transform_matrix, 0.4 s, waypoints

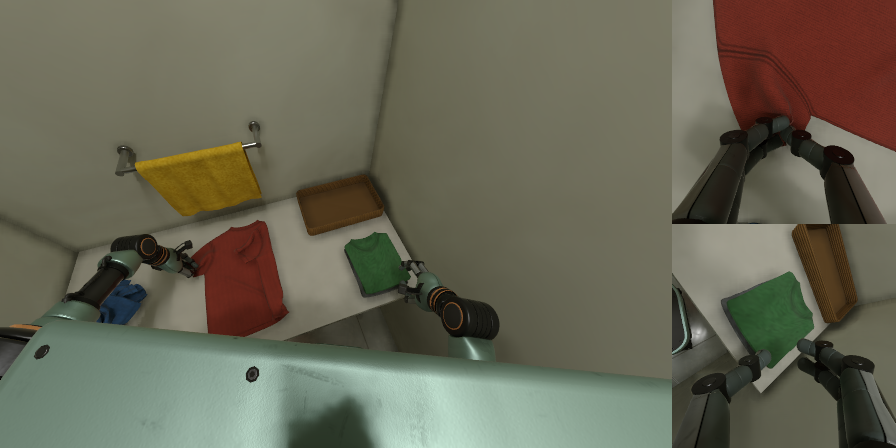R 359 -170 173, 60 25 -76, 80 -8 60, 28, tips 0 -23 145, 12 22 146, -12 22 146. L 379 547 30, 16 -4 -99, -70 -70 -9, 0, tips 0 5 145, 12 -2 147, -12 -8 146. Base. Head 5 57. Camera 121 8 790, 54 5 -84, 9 -100 0
right matrix: -0.086 0.799 0.596 0.359 0.965 -0.081 0.248 -0.170 0.246 0.596 -0.764 0.173; gripper: 0.028; thumb: 0.000 -0.023 0.145; index: 0.012 0.022 0.146; middle: -0.012 0.022 0.146
left matrix: 0.691 -0.704 0.162 0.379 -0.709 -0.704 -0.037 0.547 0.141 -0.089 -0.986 0.030; gripper: 0.000; thumb: 0.000 0.005 0.145; index: 0.012 -0.002 0.147; middle: -0.012 -0.008 0.146
base: 0.000 0.000 0.000
head: 0.087 0.995

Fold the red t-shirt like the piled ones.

right matrix: -0.086 0.799 0.595 0.359 0.965 -0.082 0.249 -0.170 0.247 0.596 -0.764 0.173; thumb: 0.000 -0.023 0.146
left matrix: 0.645 -0.764 -0.002 0.392 -0.763 -0.643 0.067 0.523 -0.053 -0.041 -0.998 0.052; thumb: 0.000 -0.023 0.126; index: 0.012 0.021 0.132; middle: -0.012 0.017 0.134
